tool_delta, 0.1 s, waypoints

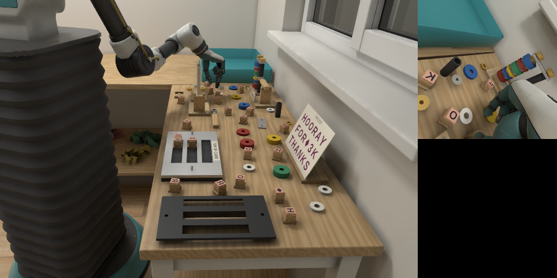R 34 399 1301, 12 98 -12, 85 -4 52, 14, tips 15 26 124, 15 68 126, 6 43 74, -10 40 66, -21 39 60. Base. Camera 473, 1 46 89, 100 -2 0

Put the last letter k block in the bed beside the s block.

R583524486500492484500t500500501i500499500m500500500r500500499l500500500 B501500500
